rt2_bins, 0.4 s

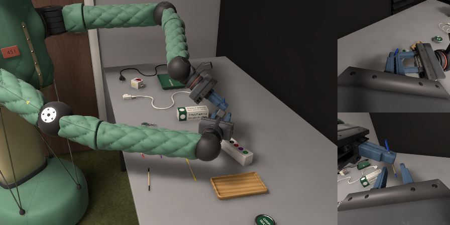R 1018 208 136, -20 98 0, 98 20 0, 36. L 1017 212 171, 85 11 -52, 1 -98 -18, 3. Camera 1380 -690 702, -48 72 -51, 83 56 0

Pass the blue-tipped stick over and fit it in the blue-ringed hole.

0 136 87 128 128 129 128 94 133 132 106 107 123 125 255
